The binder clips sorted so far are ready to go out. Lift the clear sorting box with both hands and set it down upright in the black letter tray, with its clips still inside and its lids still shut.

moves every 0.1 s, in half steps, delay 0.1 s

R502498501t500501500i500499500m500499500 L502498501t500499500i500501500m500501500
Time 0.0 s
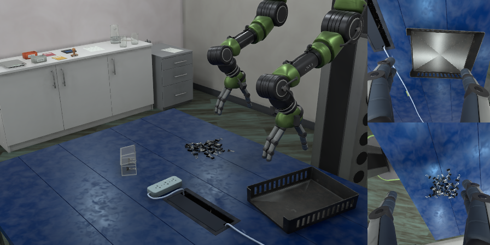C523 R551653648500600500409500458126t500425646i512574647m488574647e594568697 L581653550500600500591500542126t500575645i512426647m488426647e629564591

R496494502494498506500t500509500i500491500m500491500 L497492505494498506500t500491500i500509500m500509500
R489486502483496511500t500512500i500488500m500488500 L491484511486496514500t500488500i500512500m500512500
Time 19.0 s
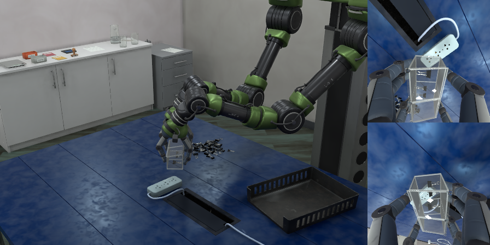C523 R494676605498598481600501495052t500466645i512535647m488535646e570652674 L493675580496600501400496505052t500532645i512463646m488464647e593643599

R590486397498480499500 L608486396500480500500
R597488401498480499500 L613490402501480498500
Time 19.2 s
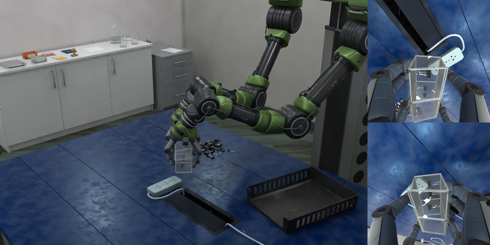C523 R501675597499598481600501501052t500466645i512535647m488535646e572650670 L501674572496600501400496500052t500533645i512463646m488464647e598647596

R601490406498480499500 L617492407501480498500
R604494413500480500500 L622494415500480500500
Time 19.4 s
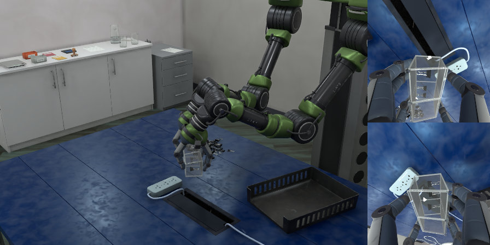C523 R510674587500598480600501507052t500466645i512535647m488535647e576649665 L512673562496600501400496493052t500532645i512463646m488464647e606652592

R609496419500480500500 L625496420500480500500
R614498427500480500500 L632496429498480499500
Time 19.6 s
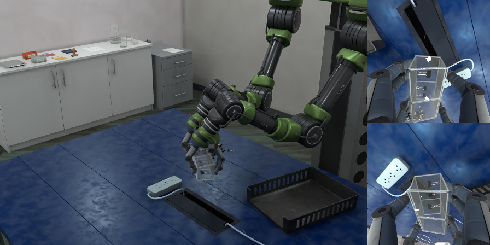C523 R516674582501598480599501511052t500466645i512535647m488535647e577649663 L519673557496600501401496489052t500532645i512463646m488464647e609654592

R617498434498480499500 L634498436499480497500
R621498441498480499500 L638498445498480499500
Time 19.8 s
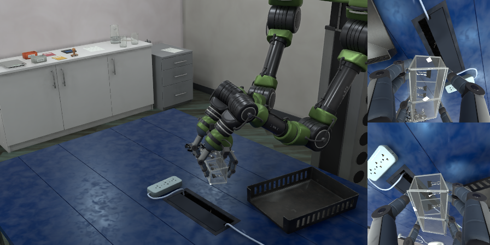C523 R527674574502598481598502517052t500466645i512535647m488535646e582649660 L532673550496600500402496483052t500532645i512463646m488464647e618659591

R624498448498480499500 L640498452500480500500
R627498455500480500500 L643500459500480500500
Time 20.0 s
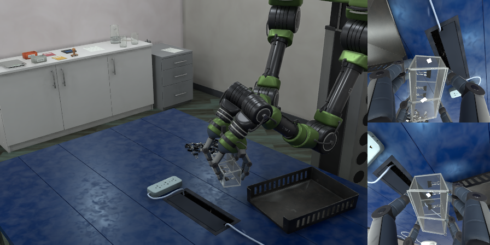C523 R537674570503598480597501523052t500466645i512535647m488535647e586649659 L542673546496600500403496478052t500532645i512463646m488464647e624662591

R628498460500480500500 L644498464501480498500
R630498467500480500500 L646500472501482498500
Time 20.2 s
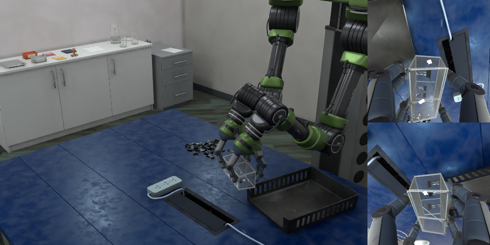C523 R544674567504598480596502526052t500466645i512535647m488535647e588649658 L551673543495600500404496474052t500532645i512463646m488464647e627663591

R630498474501480498500 L647498478501482498500
R633500481499480497500 L649500486500482500500
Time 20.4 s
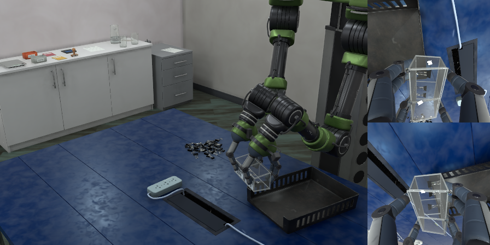C523 R554674564504598481595502531052t500466645i512535647m488535646e592650658 L562673541496600500405496469052t500532645i512463646m488464647e634665593

R634500486499482497500 L650500492498482499500
R635504492498482499500 L648504498498482499500
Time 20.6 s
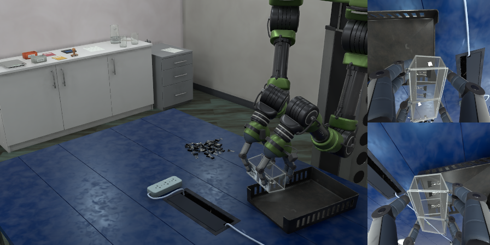C523 R565674563506598481593501536052t500466645i512535647m488535647e596651657 L574673539495600500407496465052t500532645i512463646m488464647e640667596

R630512496500482500500 L643514502499482497500
R610546501 L619546505501486498500
